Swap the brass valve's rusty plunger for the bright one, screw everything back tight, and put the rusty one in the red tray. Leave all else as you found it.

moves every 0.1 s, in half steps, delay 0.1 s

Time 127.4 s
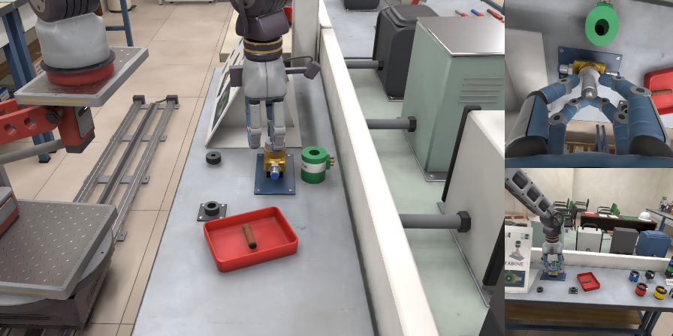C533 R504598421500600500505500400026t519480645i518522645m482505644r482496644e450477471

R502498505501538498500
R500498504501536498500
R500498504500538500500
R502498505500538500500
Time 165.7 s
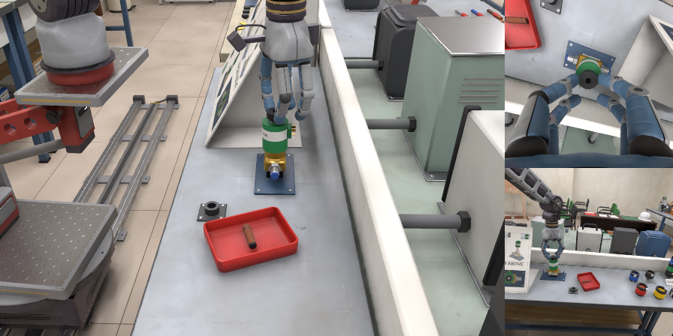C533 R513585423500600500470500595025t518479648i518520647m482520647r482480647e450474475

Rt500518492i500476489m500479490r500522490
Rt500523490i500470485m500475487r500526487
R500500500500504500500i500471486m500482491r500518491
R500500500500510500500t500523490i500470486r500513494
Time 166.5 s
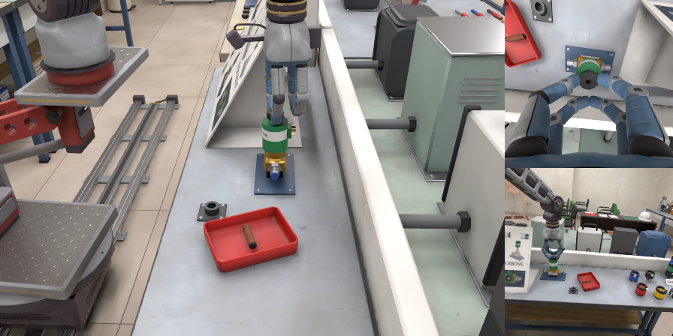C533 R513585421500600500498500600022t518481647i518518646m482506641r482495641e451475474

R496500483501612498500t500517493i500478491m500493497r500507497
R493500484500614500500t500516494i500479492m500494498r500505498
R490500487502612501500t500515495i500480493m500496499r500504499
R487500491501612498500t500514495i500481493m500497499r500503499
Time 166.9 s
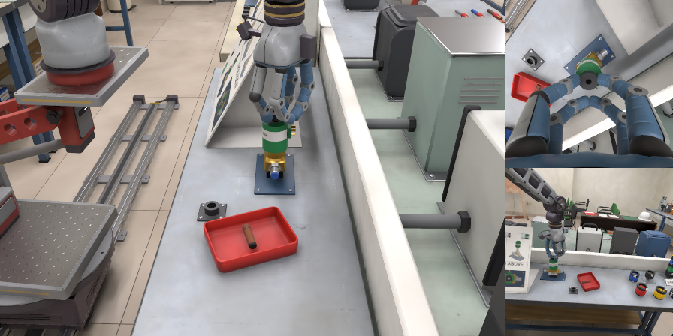C533 R512585418500600500573500568022t518481647i518519646m482506642r482494642e450476473

R484500492501612498500t500513495i500482494m500498499r500502499
R482500495500614500500t500511496i500485495m500500499r500500499
R483500500500614500500t500510497i500487496m500502501r500498501
R481500504501612498500t500509497i500488496m500503501r500497501
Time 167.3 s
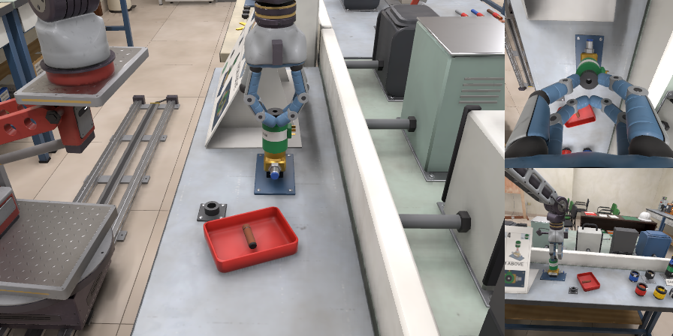C533 R509585417500600500599500490023t518481647i518520647m482507642r482493642e448475472

R483500506501612498500i500487496m500501501r500499501
R486500509502612501500r500499500
R489500513502612501500
R492500516500612500500i500487496m500501500
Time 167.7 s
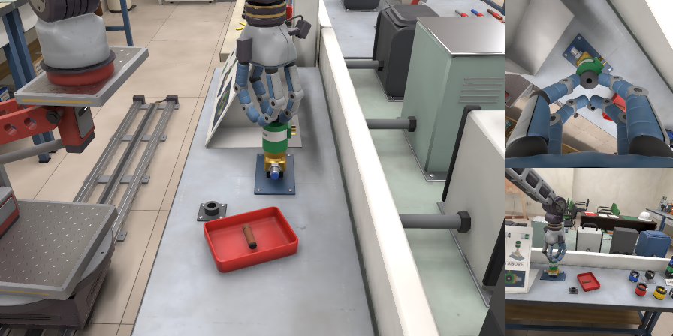C533 R505585419500600500558500419023t518481647i518520647m482509643r482491643e446473473

R494500517500612500500r500499500
R498500516501612498500t500508497
R502500518501612498500t500509497
R504500517500614500500t500511496i500485494m500498499r500502499
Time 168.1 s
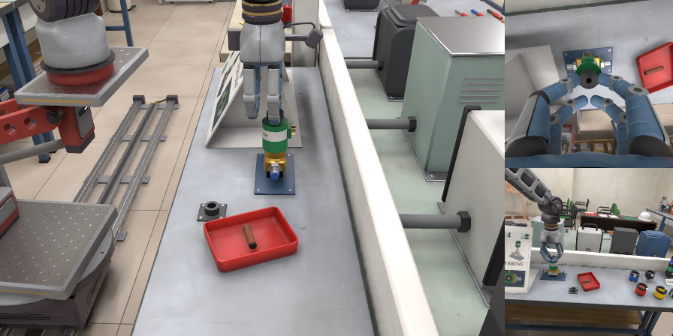C533 R505585422501600500478500403023t518481647i518520647m482510643r482491643e445471475

R508500514502614501500t500512496i500483494m500496499r500504499
R512500513502612501500t500513495m500495498r500505498
R513500511500612500500i500483494
R514500508501608498500t500512496i500485495m500499500r500501500
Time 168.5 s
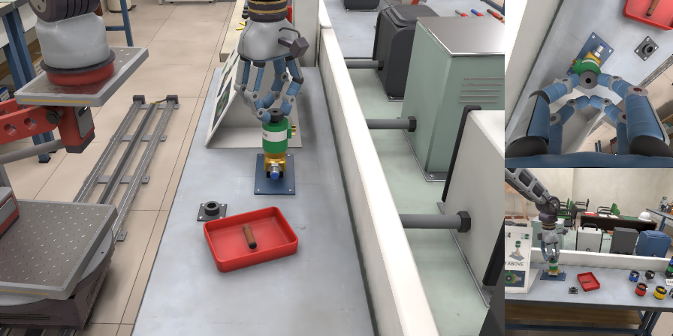C533 R507585425500600500412500453023t518481647i518519647m482507642r482493642e446471477

R513500505501590498500t500511496i500486495m500501500r500499500
R510500502500564500500t500508497i500490497
R504500500500532500500t500503499i500496499m500499500r500501500
R500500500500502500500t500499500i500501500m500499500r500501500
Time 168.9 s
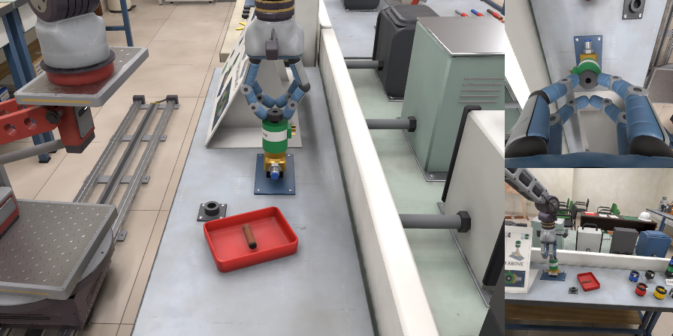C533 R509585426500600500400500510023t519480647i518519647m482508642r482492642e448471477

R496500500500474500500m500500499r500500499
R493500502500452500500i500501500m500501500r500499500
R488500498499424502500t500499500i500501500m500502500r500498500
R485500494499402502500t500497500i500503500m500503501r500497501
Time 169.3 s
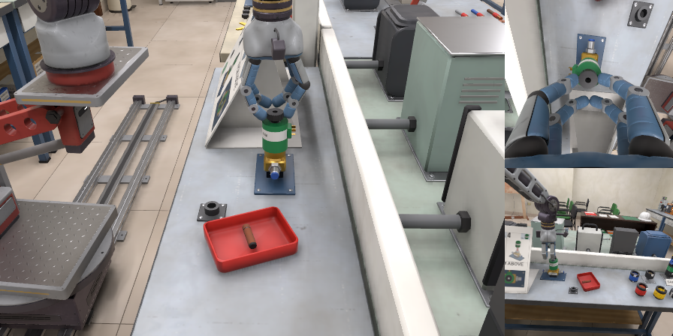C533 R508585426500600500401500484026t519479647i518521647m482508642r482492642e447471477

R486500492500394500500t500493500i500506500m500511502r500489502
R487500489500392500500t500494499m500514503r500486503
R490500487499392502500t500498499i500503500m500513503r500487503
R492500486499392502500m500509502r500491502
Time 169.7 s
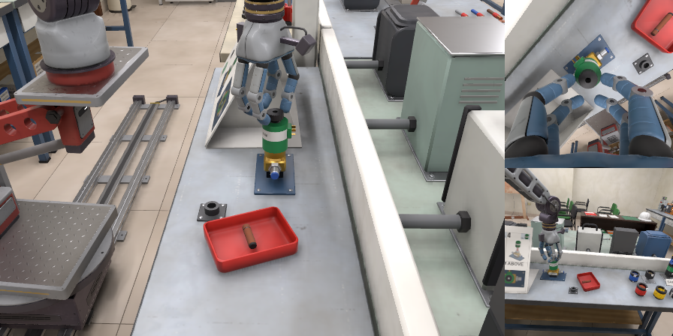C533 R505585424500600500443500418038t519472647i518526647m482518645r482482645e446471476

R498500484500392500500r500495501
R500500483500390500500m500503501r500497501
R502500484500390500500
R504500484500392500500
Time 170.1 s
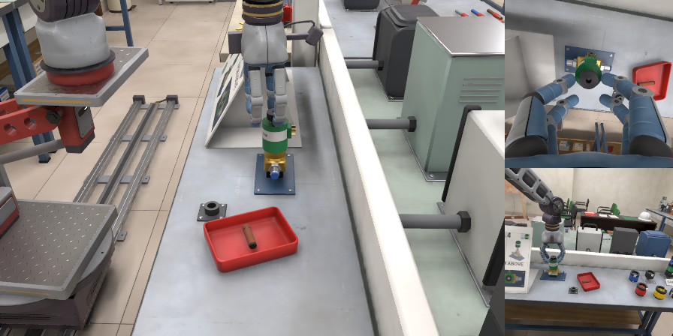C533 R505585420500600500521500402037t519473646i518526647m482525646r482475646e446471475

R509500487499392502500r500499500
R513500490497392501500
R514502492498392499500
R514500492500392500500
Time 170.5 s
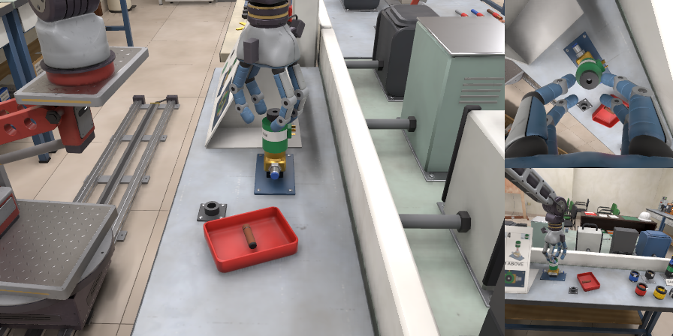C533 R507585418500600500586500449037t519473646i518526647m482526647r482474646e447473473

R517500496499392502500
R517500500499392502500
R516500504500392500500
R514500508500392500500
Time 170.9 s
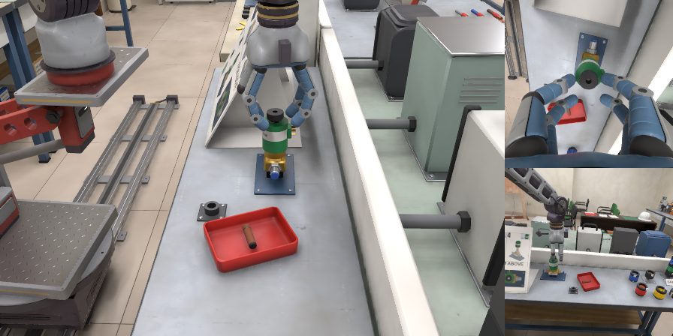C533 R510585417500600500596500528037t519473646i518526647m482526647r482474646e449475472

R513500509500392500500
R511500511500390500500
R508500514498390499500
R506500517497396501500t500501500i500497499m500498500r500501500
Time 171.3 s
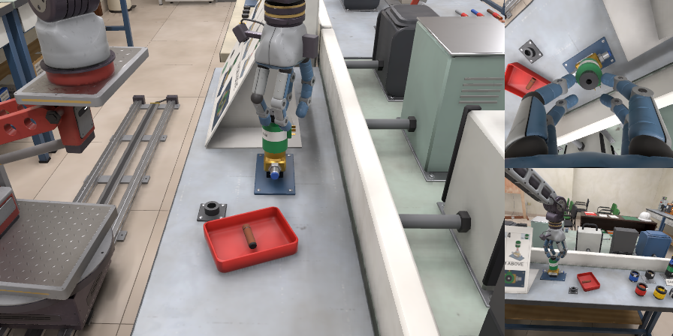C533 R513585419500600500545500589037t519473646i518526647m482526647r482474646e450476473

R503500514499416502500t500505500i500494499m500495500r500505500
R501500509500438500500t500508500i500494500r500508500
R499500504500466500500m500495500r500505500
R499500502i500496500m500495500r500505500
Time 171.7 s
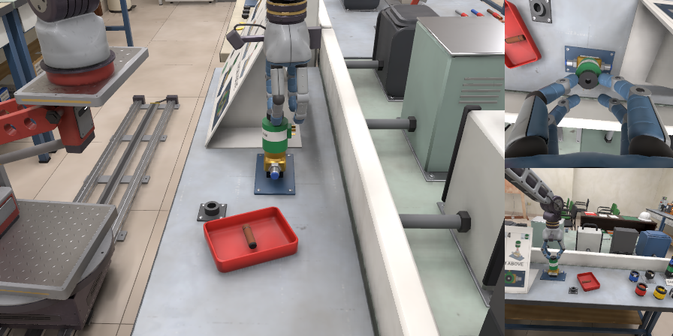C533 R513585422500600500489500599026t519479646i518521646m482522647r482479646e451475474

Rt500499500i500495500m500495500r500504500
Rt500508497i500488496m500489496r500511496
Rt500517493i500477490m500479490r500522490
R500500500500504500500t500524489i500469484m500472485r500528485
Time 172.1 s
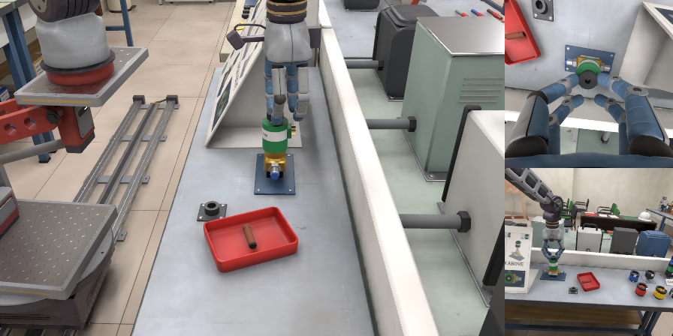C533 R513585422500600500488500599023t519480646i518519647m482513645r482487645e451475474

R501500498500510500500m500480489r500521489
R500500496500526500500t500524489i500469484m500483491r500517491
R498498493500546500500t500524490
R498498489500574500500
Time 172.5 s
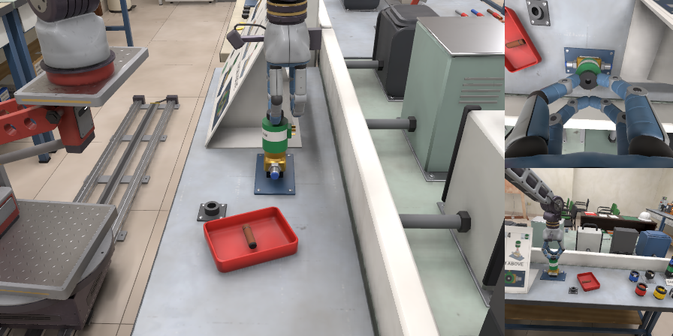C533 R513585421500600500502500600021t518481646i518518646m482505641r482495641e451475474

R495500485501596498500
R492500486501604498500
R490498487500606500500
R487500491502606501500
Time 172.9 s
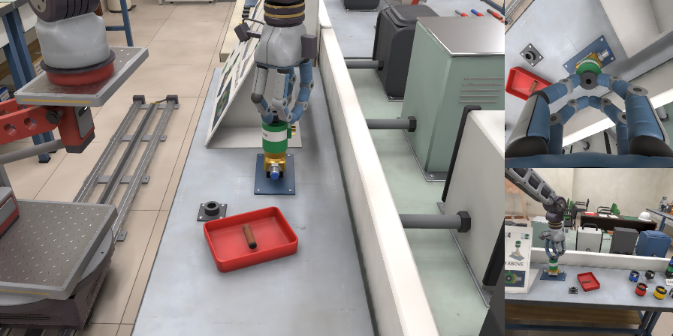C533 R512585418500600500567500574021t518482646i518518646m482505641r482495641e450476473

R486500492501606498500
R484500496501606498500
R484500498500606500500
R484500502502606501500
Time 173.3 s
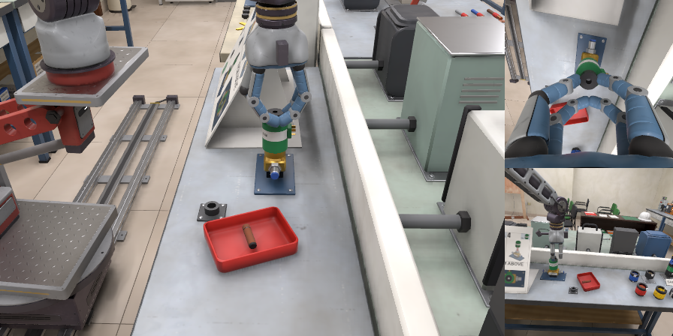C533 R509585417500600500600500503021t518482646i518519646m482505641r482495641e449475472

R483500504501606498500
R484500507501606498500
R487500510500604500500
R491500513500604500500
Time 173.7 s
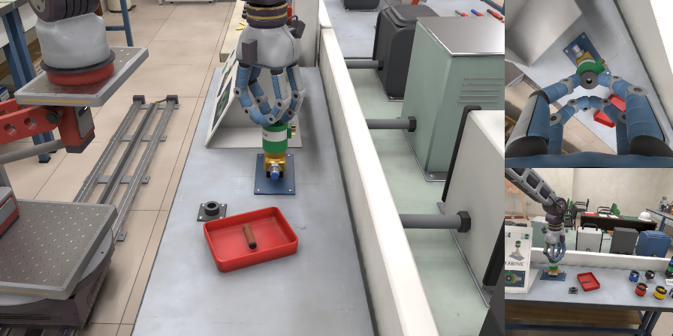C533 R506585418500600500572500430021t519482646i518519646m482505641r482495641e447473473

R492500514501602498500
R496500511503584499500
R496500509502564501500
R499498508500554500500
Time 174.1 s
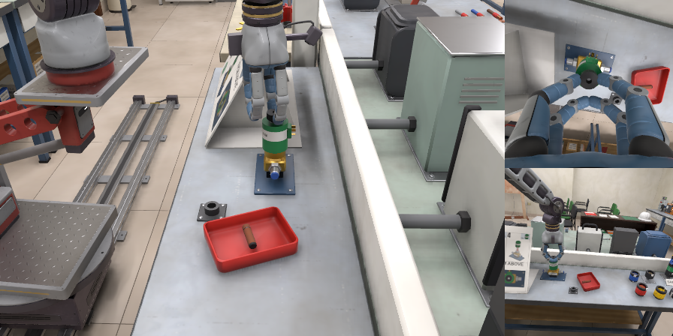C533 R505585421500600500512500401021t519482646i518519646m482505641r482495641e446472474

R499498508500550500500
R500500506500550500500
R500500506500550500500
R502498507500550500500
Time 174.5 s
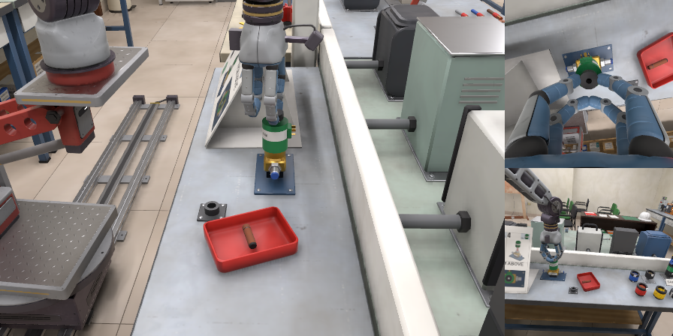C533 R505585422500600500474500404021t518482646i518519646m482505641r482495641e446471475

R502498507500552500500
R502500507500552500500
R504500506500552500500
R509500504501550498500
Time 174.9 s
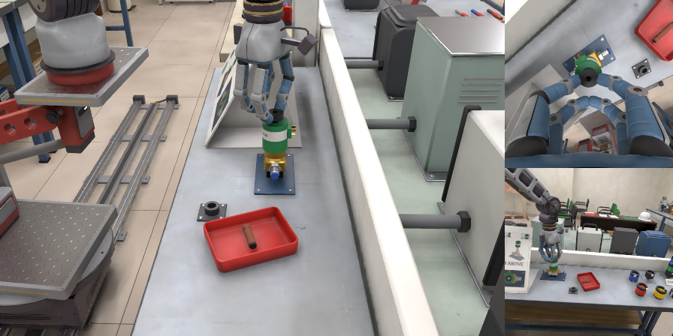C533 R505585424500600500439500420021t517482646i518518646m482505641r482495641e446471476

R510500502499550497500
R510500502498552499500t502522490i499468485m500484492r500516492
R507500503500552500500
R507500503502552501500
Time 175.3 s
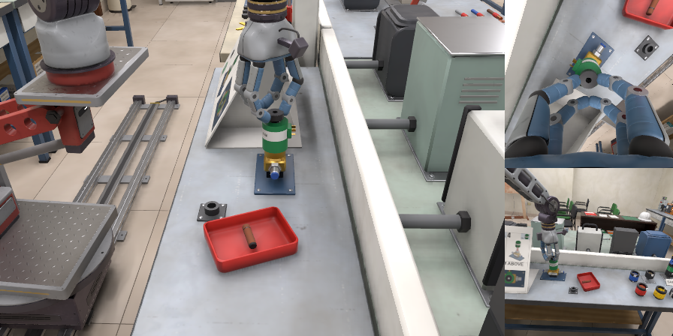C533 R507585425500600500414500448021t517482646i518519646m482505641r482495641e446471477

R508500501500552500500i499469485
R510500497498552499500t501520491i499470486m500485492r500515492
R510498495499552497500i499472487m500486493r500514493
R509498493501552498500t501519492i499472487m500487493r500513493
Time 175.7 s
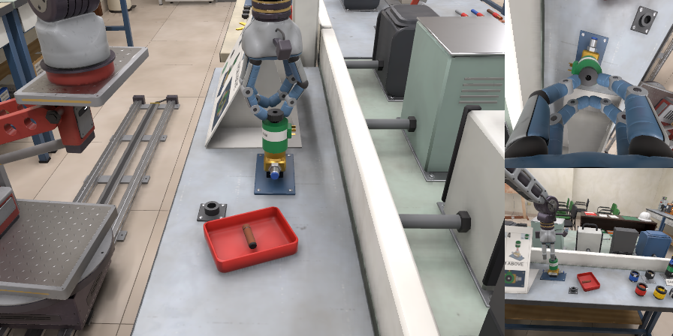C533 R508585427500600500401500484021t517482646i518518646m482506642r482495642e447471477

R508500495500548500500i499472487m500487494r500513494
R504500495498530499500i498473488r500512494
Ri498473488m500488494
R500500496500502500500t502518492i498474488
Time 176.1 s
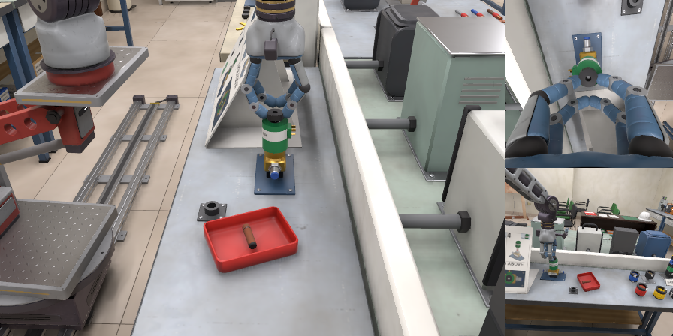C533 R510585427500600500401500512020t517482646i518518646m482506642r482495642e448472477

Rt502517493i498475489m500489495r500511495
Ri498476489m500490495r500510495
Rt501513495i498481493m500492496r500508496
Rt500504499i499493498m500497499r500503499
Rt500499500i500500501m500501500r500500499
Ri500501500r500499500
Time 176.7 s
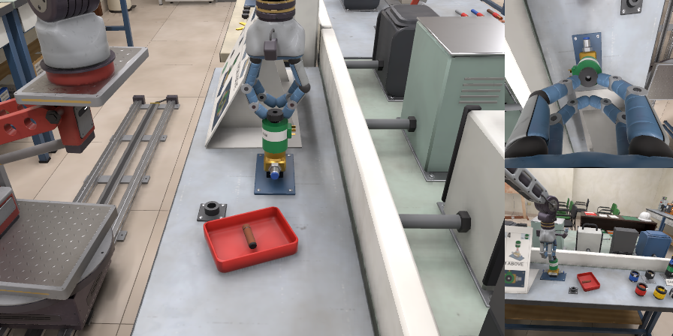C533 R510585426500600500401500512022t516481647i518519647m482506642r482494642e448472477

R500500496
Rt500500499i500501499m500501499r500499500
Rt500498499i500502499m500503500r500497500
Rt501494500i500506500m500511502r500489502
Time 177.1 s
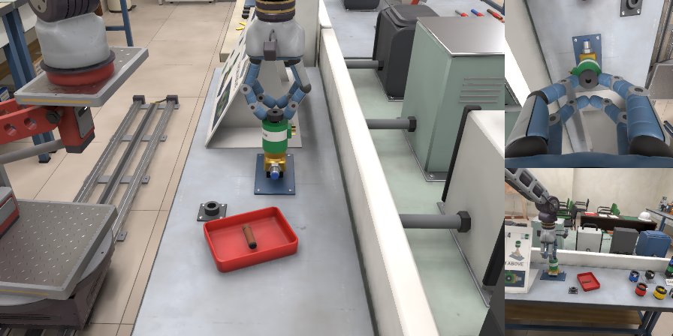C533 R509585426500600500401500512026t517479646i518521647m482508642r482493642e448472477

Rt502492500i500507500m500514503r500485503
Rt502495500i500504500m500514503r500486503
Rt501499500m500510502r500490502
Rt500502500m500506502
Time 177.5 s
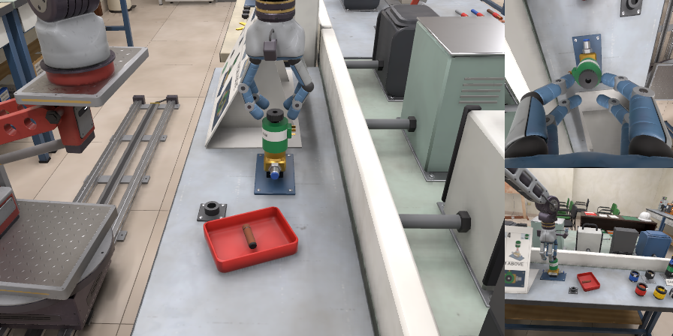C533 R509585426500600500401500512039t518472646i518526647m482521645r482479645e448472477

Rr500497501
hold
hold
R500484500
R498468499
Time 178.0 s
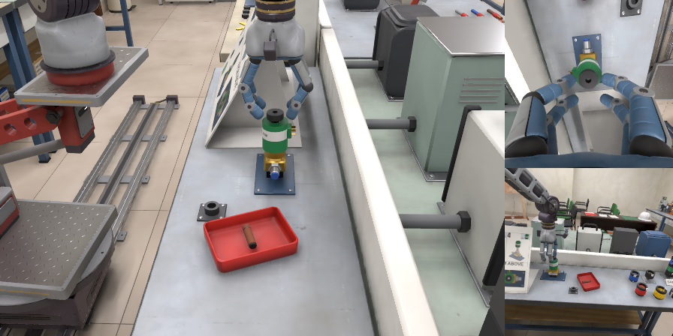C533 R509585426500600500401500512037t518474646i518526646m482526647r482475646e448472477

R492458499
R484454498
R468446499
R454444497
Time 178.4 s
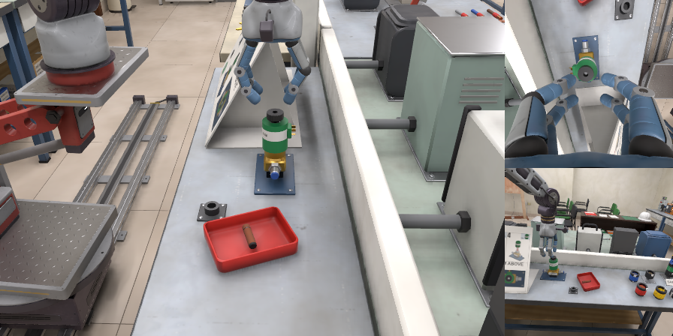C533 R508577426500600500401500512037t518474646i518526646m482526647r482475646e444468479

R446448496
R446456496t500498500i500502500m500502500r500497500
R454472497t500494500i500506500m500506500r500494500
R467486498t500491500i500509500m500509500r500490500
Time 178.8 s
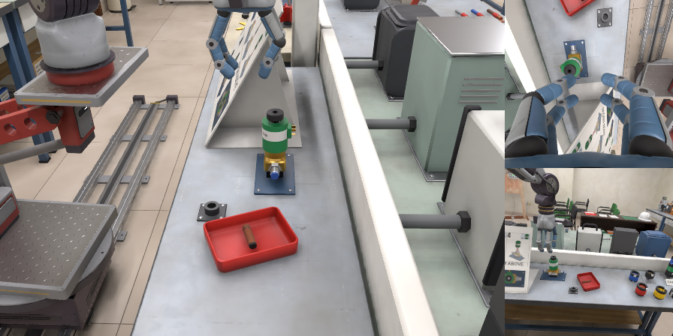C533 R497566425500600500401500512037t518474646i518526646m482526647r482474646e435462483

R479496498t500490500i500510500m500511500r500490500
hold
R498502499
Rm500502500r500498500
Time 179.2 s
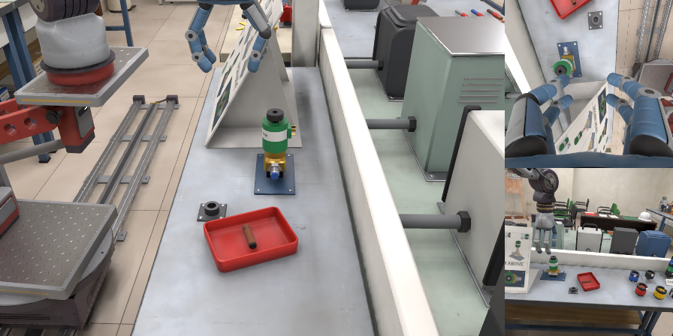C533 R492564425500600500401500512057t518463646i518536646m482536647r482464646e431460485

hold
hold
hold
hold
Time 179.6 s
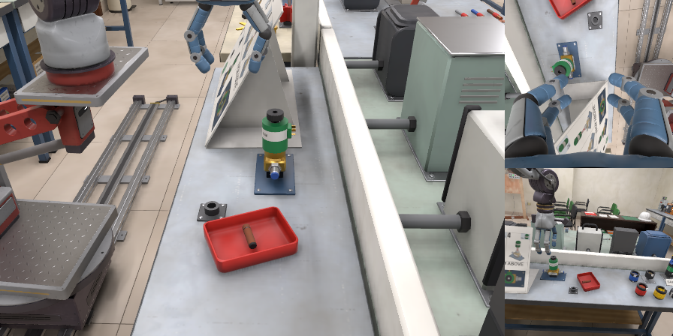C533 R492564425500600500401500512060t518462646i518538646m482538647r482462646e431460484

hold
hold
hold
hold
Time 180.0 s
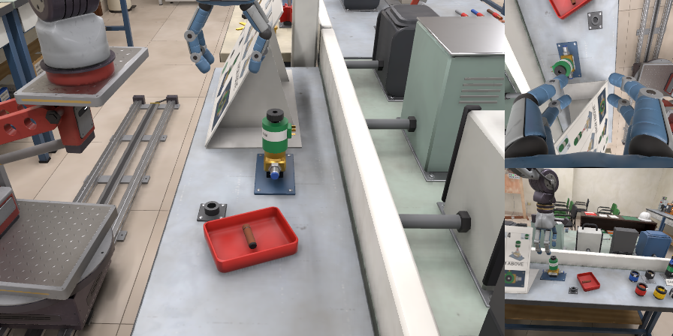C533 R492564425500600500401500512060t518462646i518538646m482538647r482462646e431460484

done
